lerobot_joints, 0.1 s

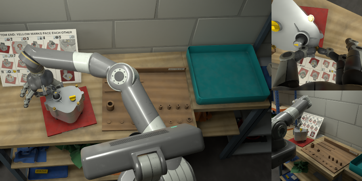R joints -11 70 63 60 -87 94 -63, 625 436 170, 0 0 -100, -14 99 0, 4, tips 0 -15 158, 30 100 174, 0 12 160, -30 106 171. Torso joints 865. Base. Camera -229 240 1441, 52 -15 -84, -21 -98 4
{"j1.pos": -10.9, "j2.pos": 70.5, "j3.pos": 63.3, "j4.pos": 59.6, "j5.pos": -87.3, "j6.pos": 94.1, "j7.pos": -63.5, "grip.pos": 2, "thumb_x.pos": 0.0, "thumb_y.pos": -14.6, "thumb_z.pos": 157.7, "index_x.pos": 30.3, "index_y.pos": 99.5, "index_z.pos": 174.2, "middle_x.pos": 0.0, "middle_y.pos": 12.5, "middle_z.pos": 160.0, "ring_x.pos": -30.3, "ring_y.pos": 106.2, "ring_z.pos": 170.8, "t1.pos": 865.4, "forward.pos": 0.0, "left.pos": 0.0, "turn_left.pos": 0.0}

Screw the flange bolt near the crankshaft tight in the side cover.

{"j1.pos": -10.5, "j2.pos": 70.9, "j3.pos": 64.1, "j4.pos": 59.7, "j5.pos": -88.3, "j6.pos": 94.6, "j7.pos": -74.8, "grip.pos": 4, "thumb_x.pos": 0.0, "thumb_y.pos": -16.5, "thumb_z.pos": 157.7, "index_x.pos": 30.3, "index_y.pos": 104.5, "index_z.pos": 171.8, "middle_x.pos": 0.0, "middle_y.pos": 14.5, "middle_z.pos": 160.1, "ring_x.pos": -30.3, "ring_y.pos": 110.6, "ring_z.pos": 168.2, "t1.pos": 865.6, "forward.pos": 0.0, "left.pos": 0.0, "turn_left.pos": 0.0}
